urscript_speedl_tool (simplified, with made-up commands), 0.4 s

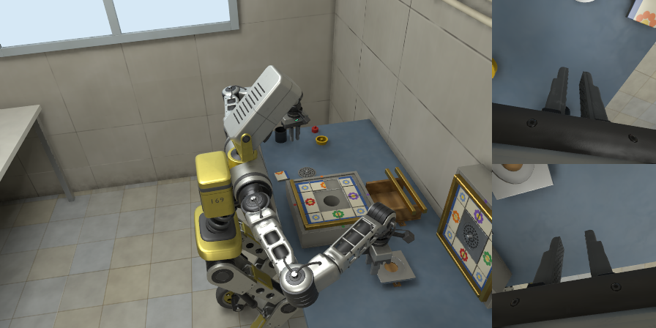R 300 999 765, 0 100 0, 12 0 -99, 28. L 143 1038 1525, 0 100 -1, -95 0 -30, 16. Base. Camera 1161, -5 61 79, 100 8 0

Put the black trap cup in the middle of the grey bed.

right: speedl(in_tool([0.001, -0.001, 0.001, 0.00, 0.00, 0.00]), a=5)
right: rq_move(190)
left: speedl(in_tool([-0.237, -0.009, 0.033, -0.01, 0.00, -0.12]), a=5)
left: rq_move(218)
set_base([0.000, 0.000, 0.000])
